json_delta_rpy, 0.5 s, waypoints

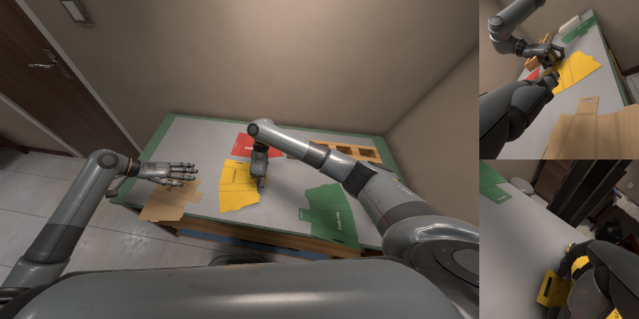R 462 -109 19, -1 -5 -100, -96 29 -1, 25, tips 17 18 107, 27 75 109, 6 44 65, -13 41 58. L 421 248 73, 3 -15 -99, -22 96 -16, 27, tips 58 -103 74, 33 -140 101, 6 -153 101, -22 -145 97. Base. Camera 123 -3 631, 59 -2 -81, -4 -100 0

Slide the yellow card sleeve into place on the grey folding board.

{"right": {"position": {"x": 46.9, "y": 12.0, "z": -0.8}, "rotation": {"roll": 0.0, "pitch": -0.2, "yaw": 27.9}, "grip": 0.11, "thumb": {"thumb_x": 0.6, "thumb_y": 3.9, "thumb_z": -0.8}, "index": {"index_x": 0.0, "index_y": -3.7, "index_z": -0.6}, "middle": {"middle_x": 0.0, "middle_y": 0.0, "middle_z": -0.1}, "ring": {"ring_x": 0.1, "ring_y": 0.1, "ring_z": 0.0}}, "left": {"position": {"x": -6.6, "y": -61.2, "z": -49.4}, "grip": 0.29, "index": {"index_x": 0.1, "index_y": -3.6, "index_z": -4.5}, "middle": {"middle_x": 0.0, "middle_y": 0.3, "middle_z": 0.3}, "ring": {"ring_x": 0.3, "ring_y": 0.0, "ring_z": 0.1}}}
